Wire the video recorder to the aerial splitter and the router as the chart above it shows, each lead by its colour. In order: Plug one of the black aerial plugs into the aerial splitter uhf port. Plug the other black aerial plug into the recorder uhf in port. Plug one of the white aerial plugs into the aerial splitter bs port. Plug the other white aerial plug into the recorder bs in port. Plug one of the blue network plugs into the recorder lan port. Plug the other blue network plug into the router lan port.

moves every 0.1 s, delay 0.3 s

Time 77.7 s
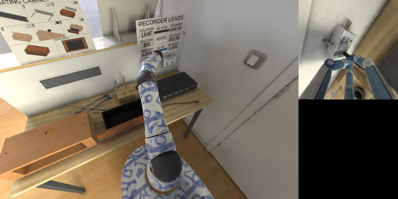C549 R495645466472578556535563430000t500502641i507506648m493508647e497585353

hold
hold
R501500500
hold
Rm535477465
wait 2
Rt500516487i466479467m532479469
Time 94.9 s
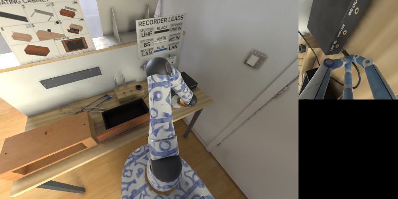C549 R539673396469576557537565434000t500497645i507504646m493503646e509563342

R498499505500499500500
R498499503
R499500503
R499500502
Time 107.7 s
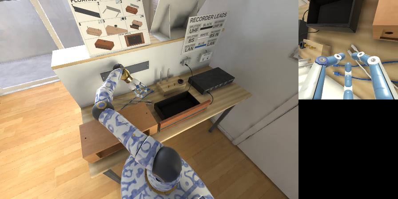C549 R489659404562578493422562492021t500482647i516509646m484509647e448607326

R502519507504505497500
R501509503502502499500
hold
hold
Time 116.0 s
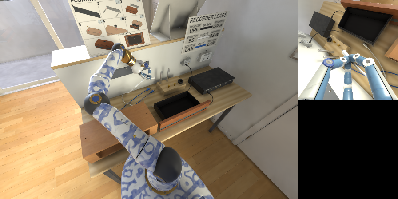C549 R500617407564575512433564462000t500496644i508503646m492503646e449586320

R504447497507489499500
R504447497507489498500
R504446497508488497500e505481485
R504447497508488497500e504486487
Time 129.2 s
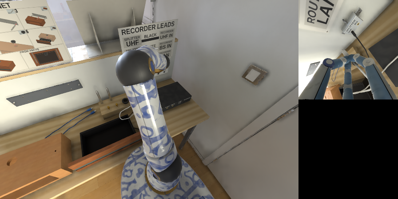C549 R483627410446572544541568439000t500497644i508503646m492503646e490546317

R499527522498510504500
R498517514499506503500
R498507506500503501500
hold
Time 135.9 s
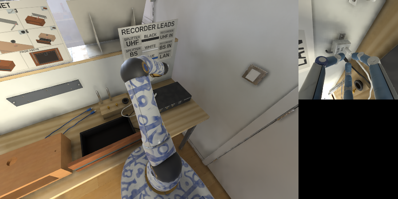C549 R487640429449568553519568430021t500481647i516509647m483510647e488558331

R506497488
hold
hold
hold
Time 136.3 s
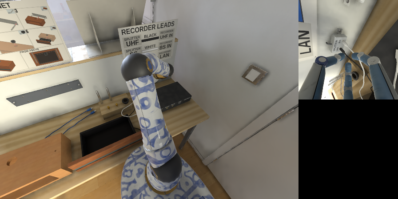C549 R493636418449568553519569430021t500481647i516509647m483510647e491550324

B500503500
B501511500
R499500499 B503523500
B504535500
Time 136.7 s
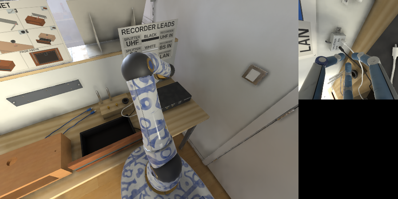C549 R493635417449568552519568430021t500481647i516509647m483510647e491550324

B505544500
B506550500
B506553500
B506552500
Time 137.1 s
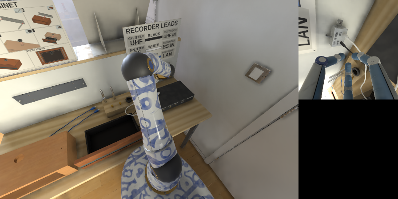C549 R493636417449568552519568429021t500481647i516509647m483510647e491550324

B505548500
B505541500
B504531500
B502520500
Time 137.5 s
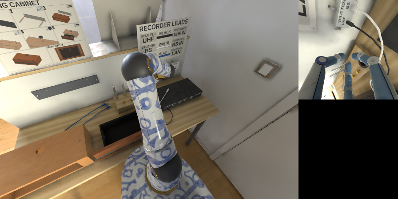C549 R493635417449568552519568430021t500481647i516509647m483510647e491550324

hold
hold
hold
hold
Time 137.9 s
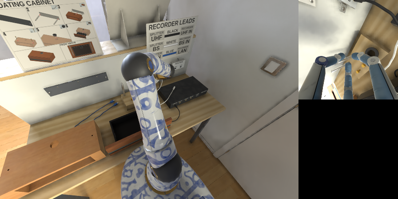C549 R493635417449568552519568430021t500481647i516509647m483510647e492550324

hold
hold
R507498501500502499500
R515496502500505499500
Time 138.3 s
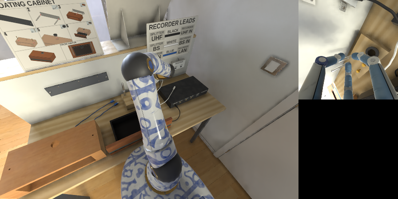C549 R493635417449568552519568430021t500481647i516509647m483510647e491550324

R527495504499510498500
R538495505499514496500
R544496504499516495500
R546499502499517495500
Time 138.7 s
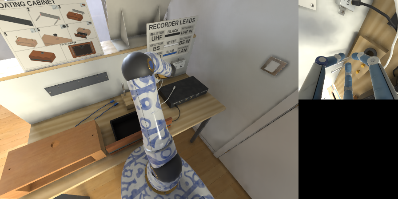C549 R496635418451569554517568429021t500481647i516509647m483510647e492550323

R547502502499518495500
R545505501499518494500e496504504
R542510500499518494500
R538514499500518494500
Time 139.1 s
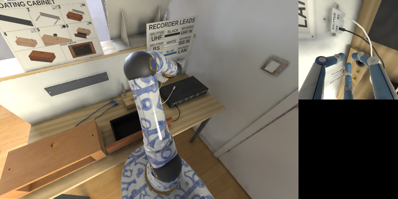C549 R517634420471572563503566425021t500481647i516509647m483510647e494549323

R535518499500518494500
R531521499500518494500
R526525500501518494500
R521528501501518493500
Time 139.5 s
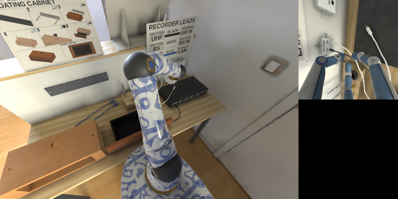C549 R534638420492574567490566425021t500481647i516509647m483510647e492551325

R514530503501517494500
R508529505502515495500
R503523504501512496500
R500516503501508497500
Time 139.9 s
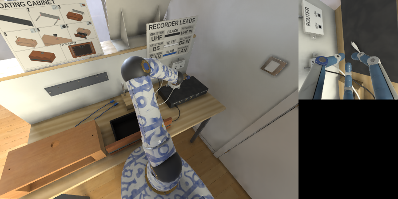C549 R546648420515573566477568430021t500481647i516509647m483510647e488558331

R500508502
R499503501500501499500
hold
hold
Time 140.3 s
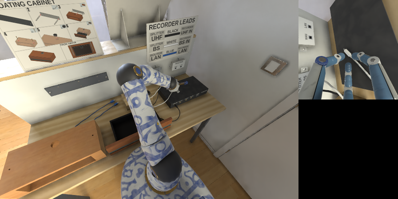C549 R549658422530571563468570436021t500481647i516509647m483510647e481567336

R500500500
hold
hold
R500500501
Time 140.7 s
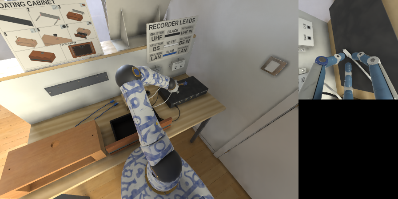C549 R549658422532571563468571437021t500481647i516509647m483510647e481568336

R501502503
R501503504
R500503505
R500502505500499500500
R501502505
R501503504
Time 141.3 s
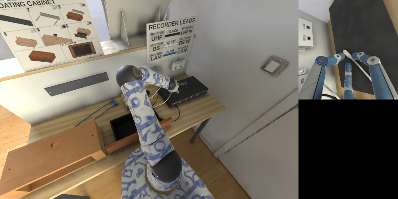C549 R549659423532571563468571437021t500481647i516509647m483510647e481569337

R501503504
R501503504
R501503503
R500504502500499500500
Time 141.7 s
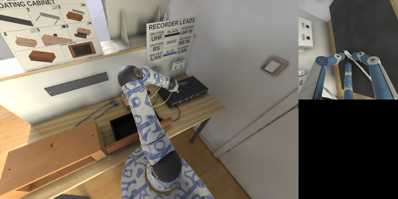C549 R549660425531571563469571436021t500481647i516509647m483510647e482570339

R500505501
R500505501
R500505500
R500505500
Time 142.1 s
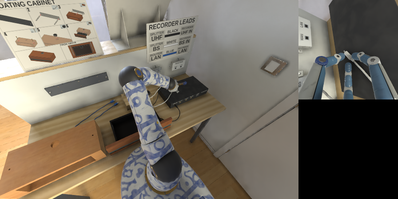C549 R550662427531571563469571436021t500481647i516509647m483510647e482572340

R501505500
R500499500
Rm500502501
hold
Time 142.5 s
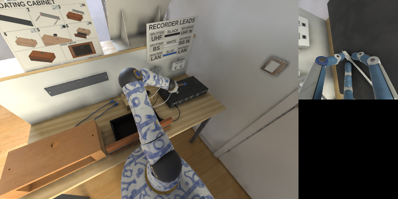C549 R550664427531571564469571436021t500481647i516508647m484509646e481574341

hold
hold
hold
Rt500504500i496498500m504498500
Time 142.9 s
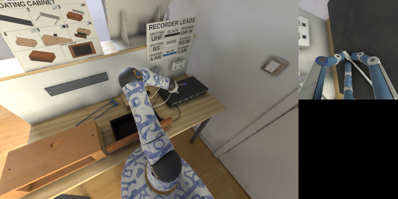C549 R550664427530571564469571436021t500481647i516509647m484509647e481574341

Rt500505500
Rt500505500i495497500m505497500
Rt500505500i495497500m505497500
Rt500505500i495497500m505497500
Rt500505500i495497500m505497500
Rt500505500
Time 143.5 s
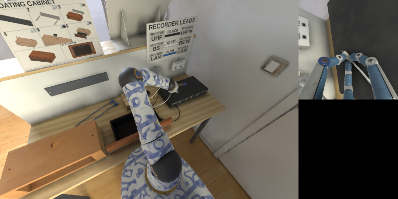C549 R550664427531571564469571436011t500486647i512507647m488507647e481574341

Rt500505500i499500499m501500499
Rt500502499i495498497m505498497
R500500501t500504497i490495495m510495495
Rm509495495
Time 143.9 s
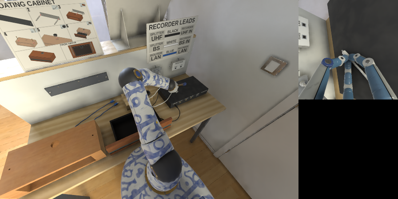C549 R550664427531571564469571436003t500492647i509504648m491505648e481574341

R500500500t500505498m509496496
Rt500506497i490495495m509496495
Rt500507497i489495494m511495495
Rt500507496i488494493m512494493
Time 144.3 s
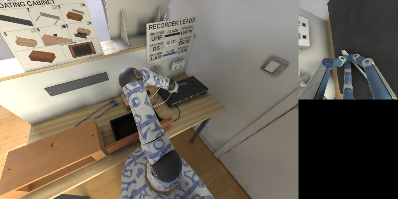C549 R550664427531571564469571436000t500493646i507503647m492503647e482574341

Rt500508495i487494492m513494492
R500499500t500509495i486493491m514493491
R500497500t500510495i485492491m515493491
R500495500t500511494i484492490m516492490
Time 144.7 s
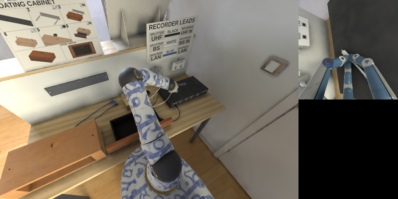C549 R549664427530571564469571436000t500493646i507503647m493503647e482574341

R500493500i483491489m517492489
R500489500t500512493i482491488m518491488
R500482500t500513492i481490487m519490487
R500478500t500514492i480490486m520490486
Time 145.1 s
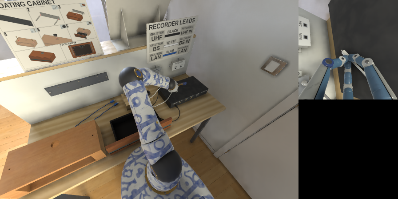C549 R549662427531571564469571436000t500494646i507503647m493503647e482573340

R500482500i479490486
R500488500
hold
hold
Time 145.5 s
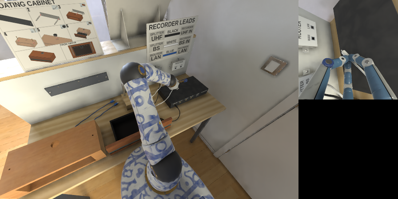C549 R550655427531571564469571436000t500494646i507503647m493503647e485566337

hold
R503496497500498500500t500517490i476487482m524487482
R508492493500495501500t500519488i473486479m526486479
R514487487499491502500t500519487i472485478m527486478
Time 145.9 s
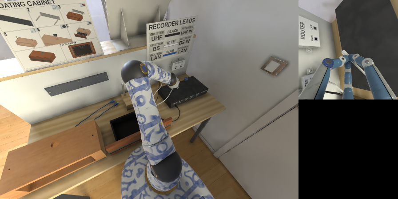C549 R549653427531571564469571436000t500494646i507503647m493503647e487563336

R521485481499488502500t500520487i472485477m528485477
R527488474499485502500t500520486i471485476m529485476
R531493469498483502500t500521486i470484475m530484475
R533500466498483502500t500521485i469484473m530484474
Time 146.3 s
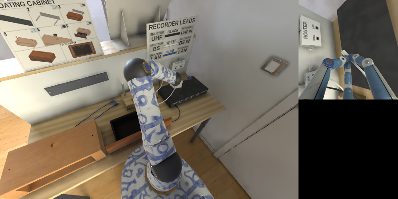C549 R554649423523572566475570433000t500495645i507503647m493503647e490560334

R534506464499483502500t500522485m531483473
R533512465499483501500t500523484i468483471m532483472
R533517467499484501500t500523483i467482470m533483470e540515516
R533523471499484500500t500524483i467482469m533482470
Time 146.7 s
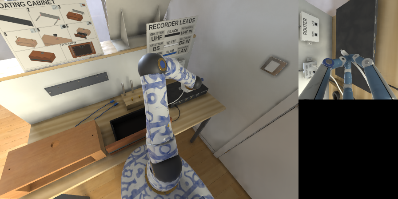C549 R566647410506573568490568427000t500495645i507503647m493503647e502555334

R532526476499483499500t500525482i466481468m534482468
R530528482499483499500t500525481i465481466m535481467
R528529489499483499500t500526481m535481466
R523529498499484499500t500526480i464480464m536480465
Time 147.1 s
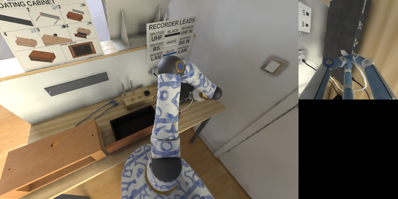C549 R580655396489574566508567426000t500495645i507503647m493503647e519561340

R517527505500486499500m536480464
R511520508500490498500
R506512507500494498500
R502505504
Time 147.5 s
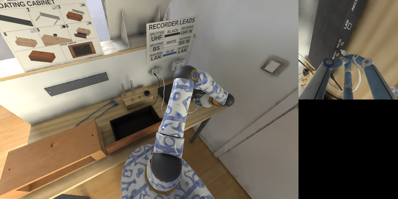C549 R591668393475576560527565429000t500496645i507503647m493503647e537574346

R501501501
R500499500500500500500
R500499500
hold
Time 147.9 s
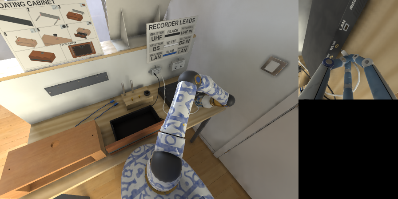C549 R593673396471576558534565432000t500496645i507503647m493503647e543581348

hold
R500500500
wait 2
R498500503
R496499506
R495499509499499499500
R494499510498499499500
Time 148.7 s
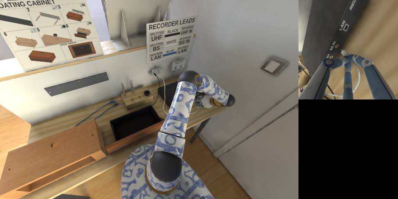C549 R593673396471576558534565432000t500496645i507503647m493503647e543582348

R495500508
R497500505
R498500503
R498500503
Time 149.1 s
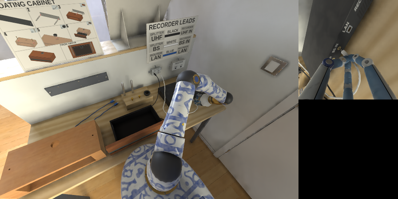C549 R591672399471577557535564431000t500496645i507503647m493503647e541582348

hold
R499500502
hold
hold
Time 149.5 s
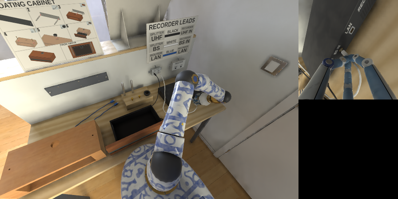C549 R590673401471577556535563431000t500496645i507503647m493503647e540582349

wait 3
R497500503504500493500
R494500504507500486500
R493500504508500483500
R493500505508500483500e474492503
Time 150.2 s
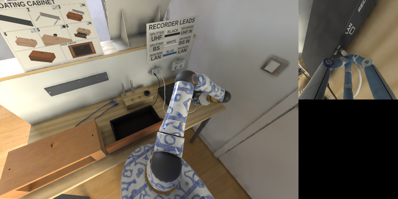C549 R590673401472577557536563431000t500496645i507503647m493503647e540582349

R493501505508500483500
R493501505508500485500
R495500506502499497500
R498500508496499510500
